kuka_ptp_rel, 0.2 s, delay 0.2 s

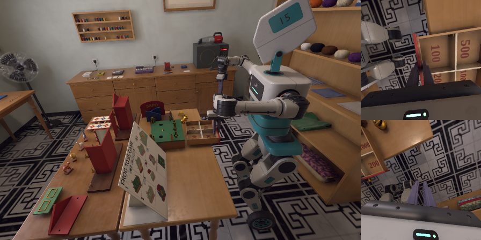R joints 123 87 -105 135 -76 101 -109, 291 -339 194, 0 0 -100, -37 -93 0, 15. L joints 94 8 -107 104 -89 73 10, 350 -18 42, -1 1 -100, 100 8 -1, 12. Torso joints 328. Base. Camera 509 957 759, 8 -84 -53, -100 -6 -5

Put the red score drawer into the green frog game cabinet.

R: PTP_REL {A1 -0.01, A2 0.15, A3 0.00, A4 0.01, A5 -0.05, A6 0.03, A7 -0.13}
L: PTP_REL {A1 -0.22, A2 0.60, A3 -0.03, A4 -1.85, A5 -0.06, A6 -0.23, A7 -2.75}
L: GRIP(0.3)
